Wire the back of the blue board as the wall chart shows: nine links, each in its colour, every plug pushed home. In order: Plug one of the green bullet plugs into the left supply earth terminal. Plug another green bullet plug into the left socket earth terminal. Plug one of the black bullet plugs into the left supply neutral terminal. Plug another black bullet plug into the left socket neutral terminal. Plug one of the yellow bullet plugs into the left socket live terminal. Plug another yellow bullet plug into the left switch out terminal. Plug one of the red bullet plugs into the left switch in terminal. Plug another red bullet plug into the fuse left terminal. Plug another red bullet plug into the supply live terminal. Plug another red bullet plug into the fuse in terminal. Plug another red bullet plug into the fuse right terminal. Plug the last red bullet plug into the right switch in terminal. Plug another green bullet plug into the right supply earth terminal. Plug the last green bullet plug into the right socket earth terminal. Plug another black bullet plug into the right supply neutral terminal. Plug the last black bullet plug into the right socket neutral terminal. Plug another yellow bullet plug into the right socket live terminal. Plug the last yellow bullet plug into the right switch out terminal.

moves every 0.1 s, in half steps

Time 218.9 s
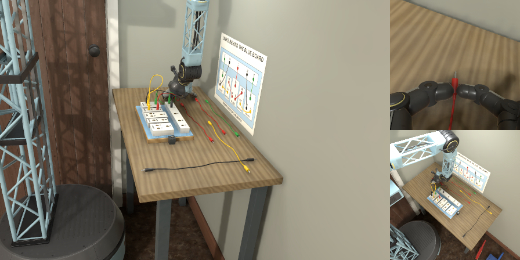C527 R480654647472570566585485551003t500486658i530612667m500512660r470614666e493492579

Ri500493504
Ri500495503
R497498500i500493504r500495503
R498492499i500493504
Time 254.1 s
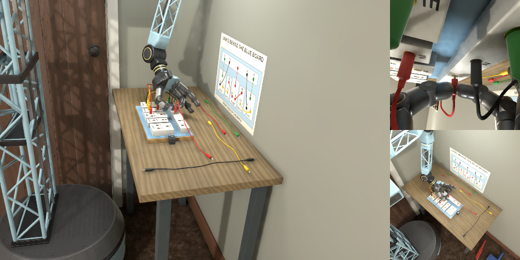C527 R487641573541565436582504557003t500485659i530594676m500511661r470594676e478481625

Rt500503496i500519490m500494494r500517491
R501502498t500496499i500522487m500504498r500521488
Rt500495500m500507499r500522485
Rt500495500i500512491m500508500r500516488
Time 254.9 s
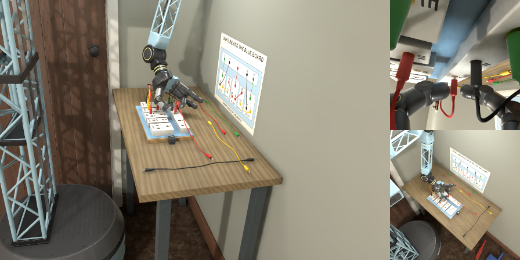C527 R487641573541565436582504557015t500480658i530624658m500518660r470621660e479482625

R498498499502500501500i500501499
R501492498517502508500r500501499
R502484497532504517500
R506476492543504522500e543400402
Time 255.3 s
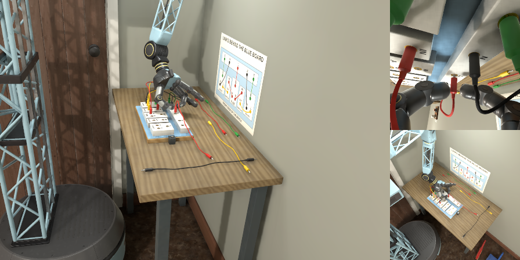C527 R487639573536574443583503556014t500480658i530623658m500518660r470625657e482474618

R506476492548504526500e532396411
R502482497534504521500e516428442
Ri500502498e507470470
R500498500
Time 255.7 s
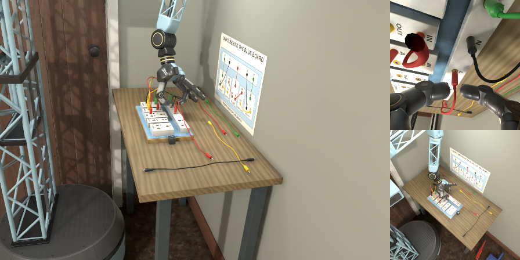C527 R487636573525589461584501555014t500480658i530623658m500517660r470624657e486460606

hold
hold
hold
R499500502t500501500i500502498m500499500
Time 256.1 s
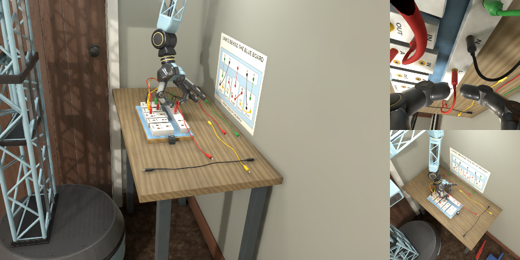C527 R487636573524589461584501555014t500480658i530623659m500517660r470624657e487460605

Rt500505500m500495500
hold
Rt500505500m500495500
Rt500504500m500495500
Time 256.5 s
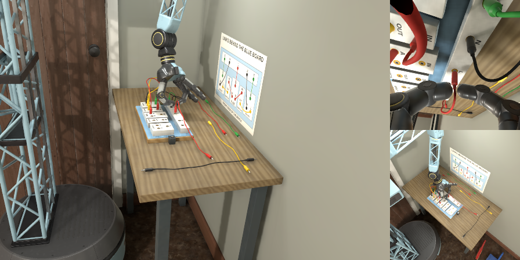C527 R487636573524589461584501555005t500485658i530622659m500513660r470624657e487460605

Rt500504500m500495500
R500506500t500504500m500495500
R500510500t500504500m500495500
R500512500t500500499m500499499
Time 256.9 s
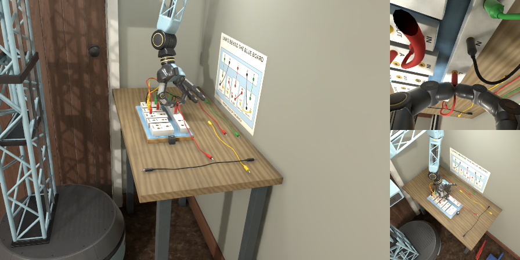C527 R487637573524589461584501555000t500488659i530622659m500510661r470624657e487461605

R500514500t500503497i500501499m500494496r500498502e502514501
R500518500t500503498i500500499r500496504e502520501
R500520500i500499500r500495504e503518500
Rr500497502e502516501
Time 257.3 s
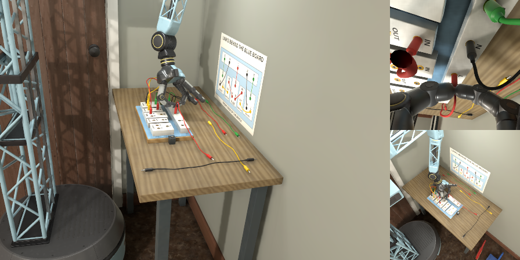C527 R487639573524589461584501555000t500487657i530618662m500510659r470621660e487463605

hold
R501510498i500504497
hold
Rt500502500i500503497m500495499r500504497
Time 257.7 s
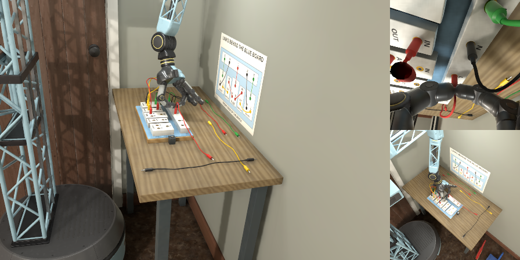C527 R487639573524589461584501555000t500487657i530618663m500510659r470615665e487463606

R501506498t500501500i500499501m500498500r500502499
R499498502t500499500i500497502m500501500r500501500
R490480513
R480458530t500499500m500502500
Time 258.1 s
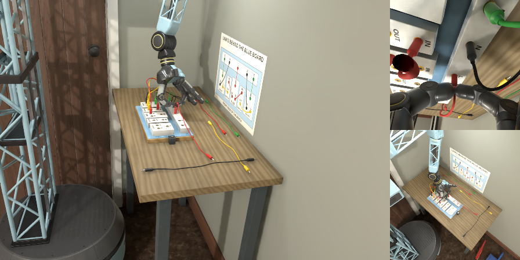C527 R486638574524589462584501555000t500487657i530615665m500510659r470616664e486461606

R464438558t500496500i500504497m500504500r500502498e470440547
R452424574500500503500t500494500i500509493m500506500r500506495e457422560
R461406558496498509500t500495501r500506495e464402525
R479394532494496515500t500496501i500506495m500504501r500509492e461386508
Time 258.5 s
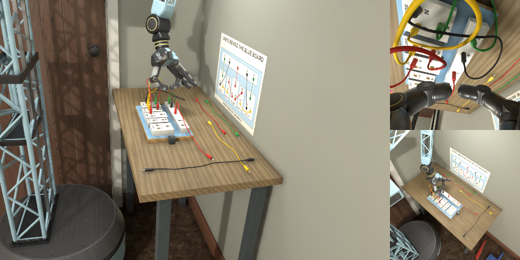C527 R478621587523589461583503556010t500482657i530619662m500515659r470617664e480444614

R498408496490494520500i500505495r500508493e460400510
R512432477487494520500r500505496e465428514
R525452464487494520500i500504496r500505496e483456492
R533468450486494522500i500503497r500504496e508476459
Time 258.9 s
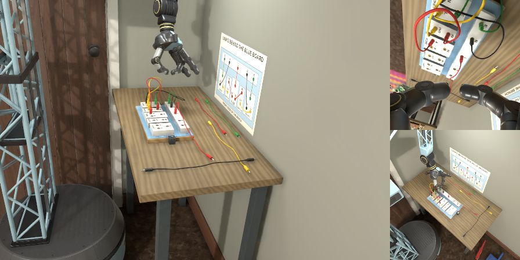C527 R479605584513589455579518559013t500481658i530620661m500517660r470622659e473428614

R536478435486492522500i500503497e525490434
R543486422486482525500i500503497e534498418
R550492413490470530500i500503497r500504496e536502405
R551496408496462532500i500506495r500503497e533500400
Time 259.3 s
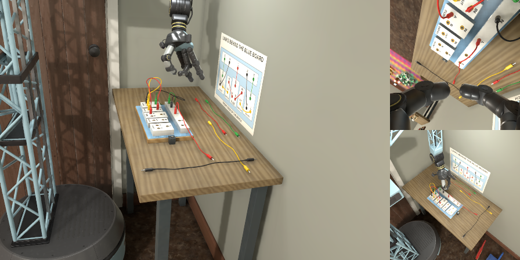C527 R488602568503586448564538566014t500480658i530618663m500517660r470621660e479426597

R549498412502456531500e525498404
R543498422506454532500e519496404
R538498433507452530500r500503497e513496410
R533498440506452529500e509498414
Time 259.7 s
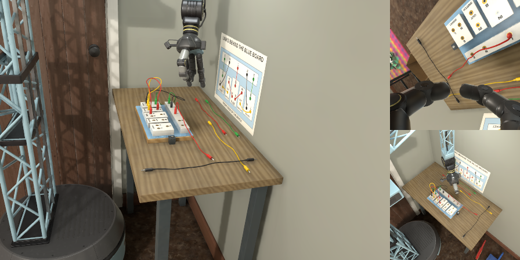C527 R498601551499588452528547584014t500480658i530624658m500517660r470620661e484426576

R532500441506452529500r500503497e507500418
R529500444506450529500r500503497
R530500447504446531500r500503497
R531500446502444531500r500506494
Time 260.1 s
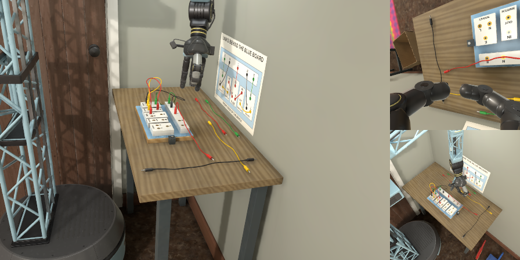C527 R504601539496589454484545588014t500480658i530624657m500517660r470618663e485426560

R531502446502442531500
R531504446502438531500
R529508444499432532500e502516451
R529514444498430533500
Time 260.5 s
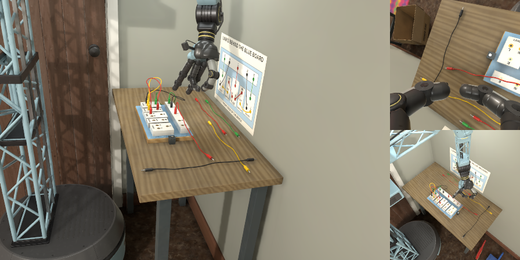C527 R511602527497588453436534569014t500480658i530624657m500517660r470619662e485429547

R532524444494424535500
R532538444491418536500
R528558449485414536500
R525576454479414534500e530584533
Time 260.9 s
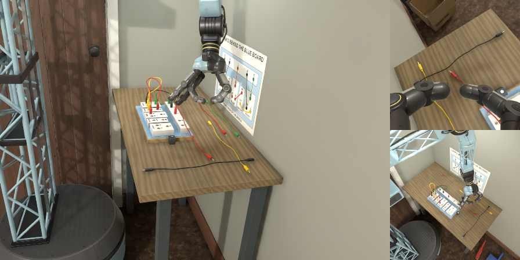C527 R518611514503585447402513517014t500480658i530624657m500517660r470619662e489439545

R519594464477420528500e534608545
R514606475476430519500e531622556
R509610482475438514500e524630558
R505608486476444509500e515632546
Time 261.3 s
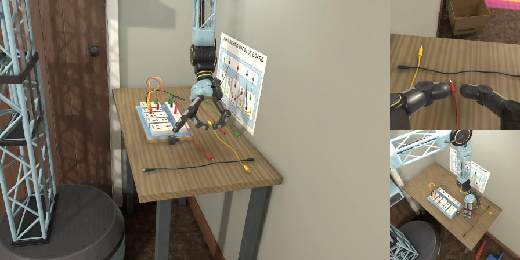C527 R521632507519577438407493464014t500480658i530624657m500517660r470619662e495464555

R504602488479452504500
R500582493487470500500
R498556499494486498500
R500526503
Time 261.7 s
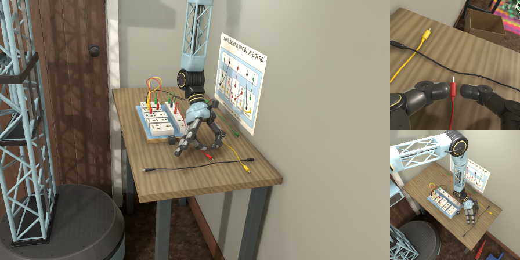C527 R522649505531571437418486444014t500480658i530624657m500517660r470619662e495485560

R499508502
hold
hold
R498502499
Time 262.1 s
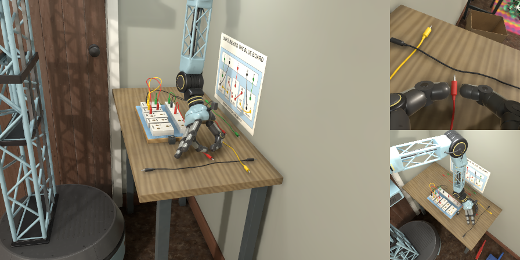C527 R522651506532570437419486443014t500480658i530624657m500517660r470619662e495486560

R498504499
R498508499
R498510499e499510494
R496510499e499510494
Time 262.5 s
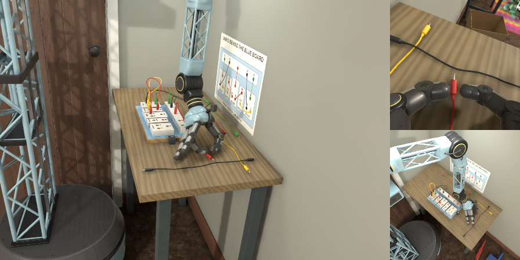C527 R522653505532570437419486443014t500480658i530624657m500517660r470619662e495488560

R498510499e499512494
R500510500
R500510500
R499510502
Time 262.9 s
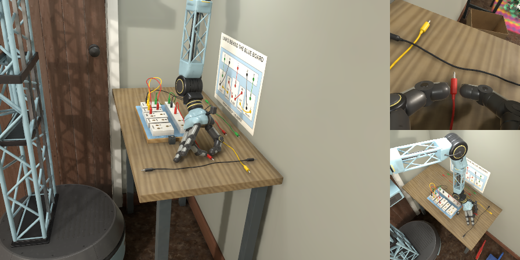C527 R522655505532570437419486443014t500480658i530624657m500517660r470619662e495490559

R499512502
R500500500r500506494
R497498500r500506494
Rr500507494
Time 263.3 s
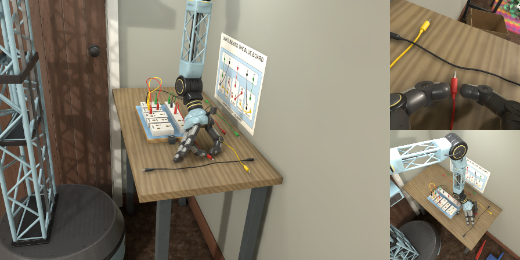C527 R522655505532570437419486443013t500481658i530624657m500517660r470620661e495490560

Rr500501499
Rr500505495
hold
Rt500501500m500499500r500504496
Rt500505500m500495500
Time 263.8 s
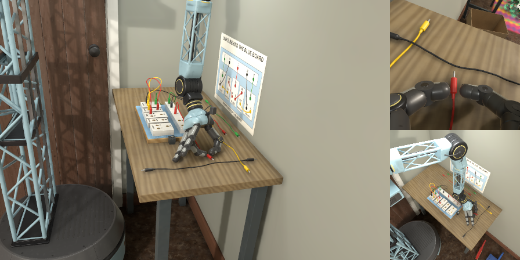C527 R521655505532570437419486443013t500481658i530624657m500517660r470621660e495490560

hold
Rt500505500m500495500
Rt500504500m500495500
Rt500504500m500495500
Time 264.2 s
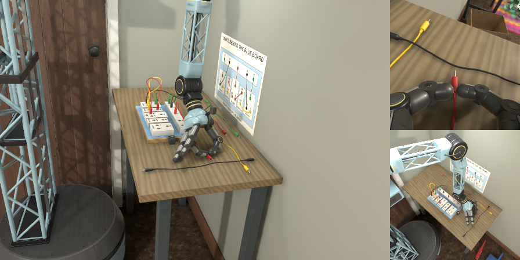C527 R521655505532570437419486443004t500485658i530624657m500512661r470621661e495490560

Rt500500499m500497498r500504497
Rt500506495i500497502m500488492r500501499
Rt500511491i500494505m500480485r500497502
Rt500514490i500492507m500477484r500492506
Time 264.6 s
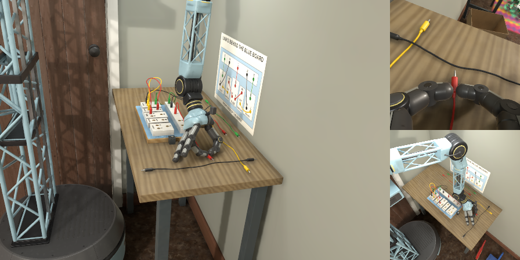C527 R521655505532570437419486443003t500485658i530620661m500511660r470620661e495490560

Rt500516490i500492506m500476483r500492506
Ri500492506r500492506
Ri500492506r500492506
Ri500492505r500492506
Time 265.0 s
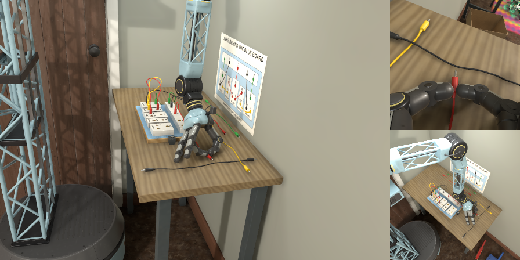C527 R521655505532570437419486443003t500485658i530612667m500511660r470617664e495490560

Ri500492505r500492506
R500498500
R500492500i500494503r500492505
R499484502i500494503r500492505
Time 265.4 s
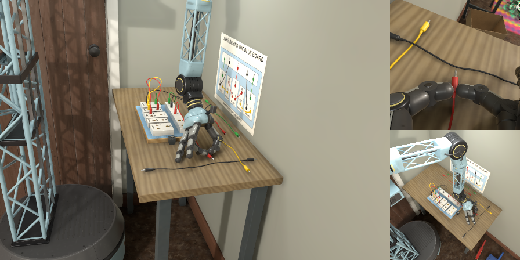C527 R521654506532570437419486443003t500485659i530603673m500511660r470610668e495489560

R496476505i500494503r500492505
R496466509i500495503m500476484r500492505
R493462512i500495502r500492505
R493474510e502474501
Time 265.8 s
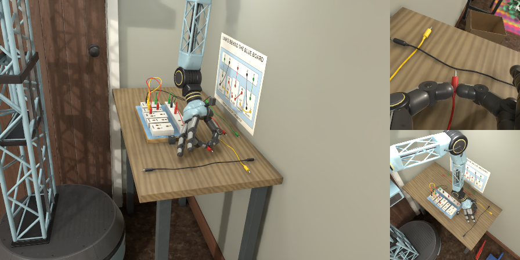C527 R520647508533571437419487443003t500485659i530596676m500511661r470601674e496483562

hold
hold
hold
hold
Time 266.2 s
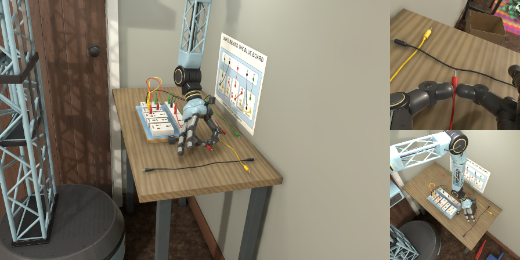C527 R520646508532570437419486443003t500485659i530595676m500511661r470599675e496481561

hold
hold
R490480513509502504500
R479460524523504510500
R472442534536506515500e495388474
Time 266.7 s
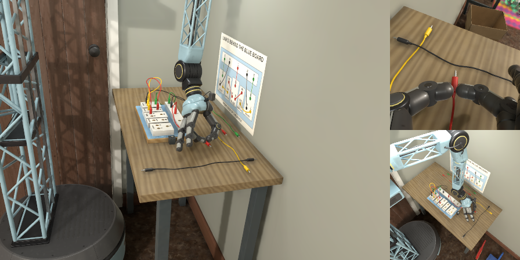C527 R519644510530574440419488443003t500485659i530595676m500511661r470599675e496474558

R467438540544508518500e489378492
R461434548550508520500e481374476
R450442557558510526500e472386427
R444444558566512529500
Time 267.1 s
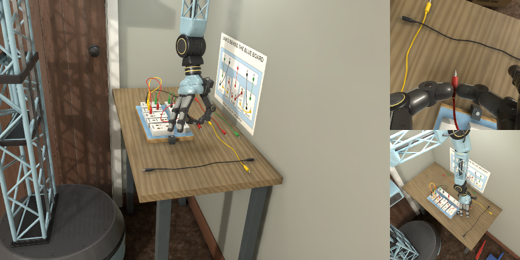C527 R509630522514595471416496446003t500485659i530595676m500511661r470599675e492448550

R441452566567514530500
R434462578564518531500
R428474589566522532500
R423486592573522532500
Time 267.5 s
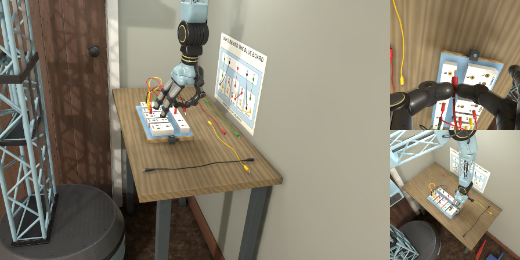C527 R494622540492598516410500457003t500485659i530595676m500511661r470599675e486438533

R421496588578520529500e482562384
R422508587579518524500e481598376
R429524584571514518500e489622404
R443554570552510511500e499632444
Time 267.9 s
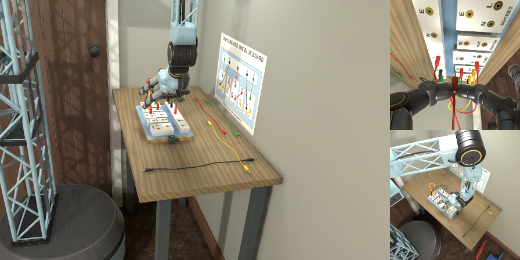C527 R478622559482574565405502470003t500485659i530595676m500511661r470599675e483455512

R460572550530506507500e499624464
R478564526515504504500e497590478
R491542506
R497518500
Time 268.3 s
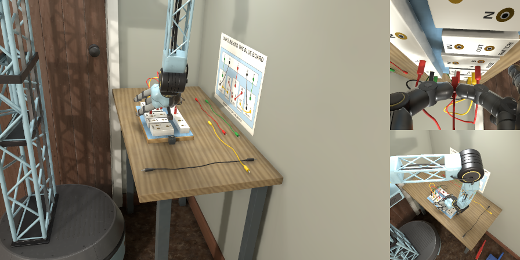C527 R472634566481564575404503474003t500485659i530595676m500511661r470599675e483475507

hold
hold
hold
hold
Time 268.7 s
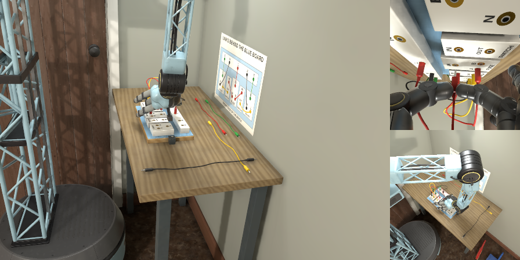C527 R472635566482564575403503474003t500485659i530595676m500511661r470599675e483475507

hold
hold
hold
hold
R500502500498500499500
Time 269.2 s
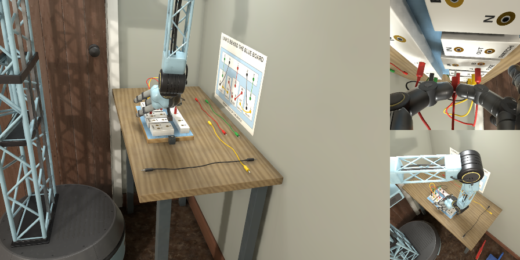C527 R472635566482564575403503474003t500485659i530595676m500511661r470599675e483475507

R500506500490500497500
R502508501487500498500
R500506503492500497500
R500508500
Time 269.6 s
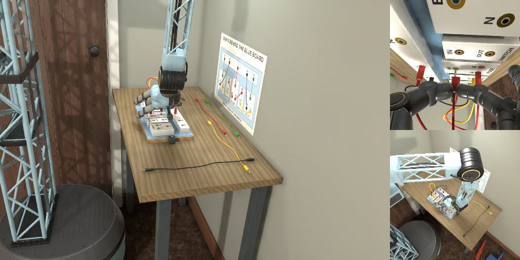C527 R472637567483568571404503474003t500485659i530595676m500511661r470599675e484473508

R501508498
R500506500
hold
hold
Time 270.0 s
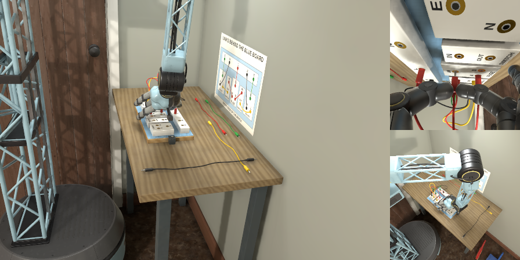C527 R473638566483569571404504474003t500485659i530595676m500511661r470599675e484474508

hold
R500508500497500500500
R500514503
hold
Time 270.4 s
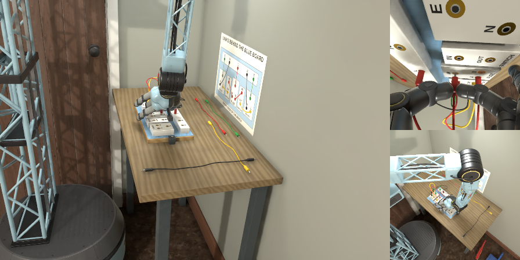C527 R473639566483569570404503474003t500485659i530595676m500511661r470599675e484475509

R500506500
hold
hold
Ri500499500m500477485
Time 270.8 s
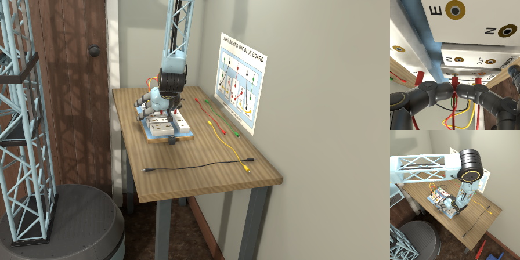C527 R473639566483569570404503474003t500485659i530595676m500511661r470599675e484475509

Rt500508496m500488494
R500502500t500499500i500501500m500499500
Ri500501500m500501500
R499502502497502500500t500499500
R500494503484504498500t500498500m500502500
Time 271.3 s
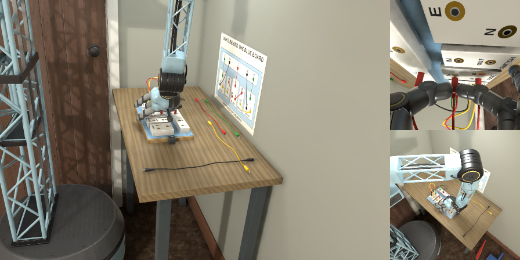C527 R473640566483570570403503474004t500485659i530595676m500512661r470599675e484475509

R499486504469504494500m500502500
R498480506458504493500t500495500i500505497m500506500r500505497
R496480505456506495500i500516491r500514491
R496486502471504498500t500497499i500520489r500515491e498460506
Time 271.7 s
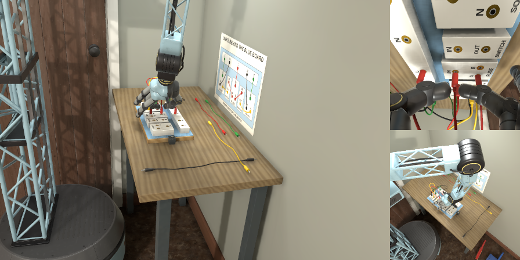C527 R473637567489586549403501477012t500481659i530600673m500516661r470604672e483463510

Ri500519488m500501499r500515490
Ri500514489r500513490
Ri500506495
Rt500502500i500508493m500498500r500507494
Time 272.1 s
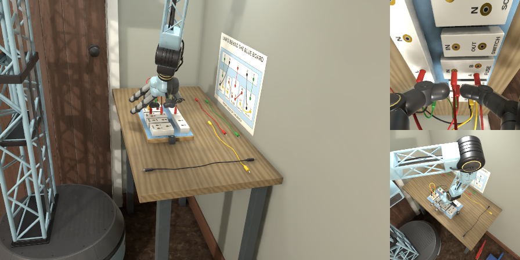C527 R472636567489589545403499478014t500480658i530617664m500517660r470621661e484461511

Rt500505500m500495500
R502500501
Rt500504500m500495500
Rt500504500m500495500
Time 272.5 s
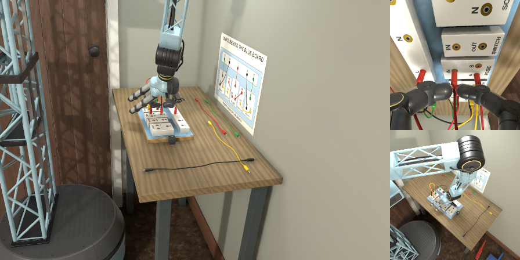C527 R472636567489589545403499478006t500484658i530621660m500513660r470625657e484461512

Rm500495500
Rt500504500m500495500
R500506500t500504500m500496500
R500510500t500499500m500495500
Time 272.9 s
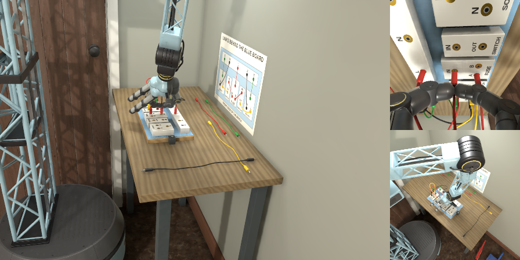C527 R472636567489589545403500478000t500487658i530621660m500509660r470625657e484461512

R500514500t500502498m500495497
R500516500t500508495i500499500m500487492r500496503
R497520500t500506497i500498502m500492495r500495505
R497522500t500504499m500494498
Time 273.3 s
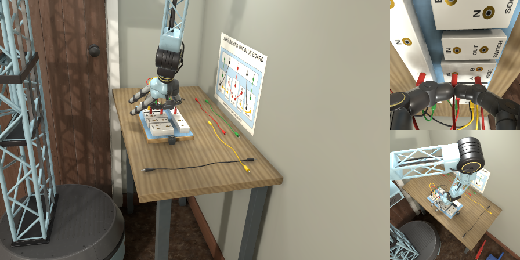C527 R472638567489589545403500478000t500486657i530618663m500508660r470621660e484463511

R499518502500500500500r500495504
hold
hold
R500506500t500503500i500502498m500495499r500499500
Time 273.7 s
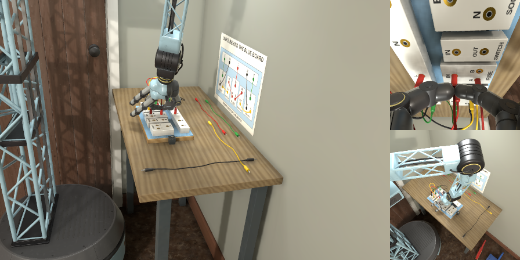C527 R472639567490588545403500477000t500487657i530618663m500509659r470617663e484464511

R501498498t500499500i500504497m500501500r500503497
R502482487t500495500i500505496m500506500r500507494
R507462468t500494500m500508500r500508494
R514442438i500504496m500508501
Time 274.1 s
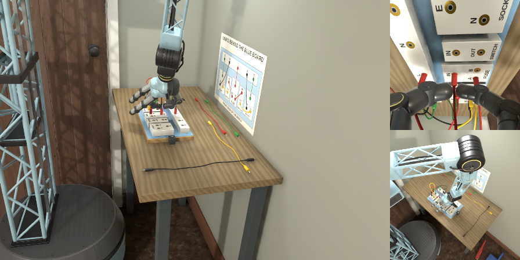C527 R473635563490589545403500478006t500484657i530622660m500513659r470622659e484459512

R518428419499502502500t500497501i500503497
R520408430498512506500i500504497m500502500
R516392459495524514500i500505496
R513394512496542525500i500503497e494398588
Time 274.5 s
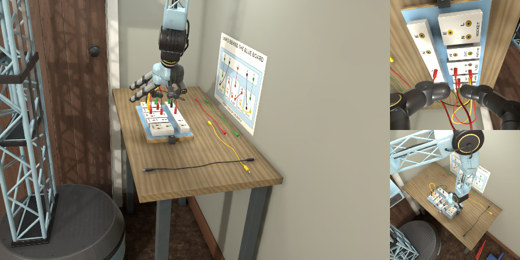C527 R477616549490589544401495487014t500481658i530624658m500517660r470625657e482438522

R513408562499560532500
R513440592504574535500
R512468607505582534500i500503497
R510488603501582528500
